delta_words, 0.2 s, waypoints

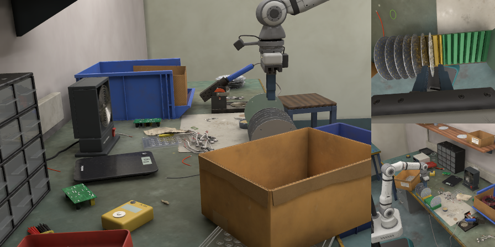R 224 267 1209, 0 100 2, 7 -2 100, 19. Camera 1201, -1 27 96, 100 5 0

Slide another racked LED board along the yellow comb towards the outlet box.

R right 0
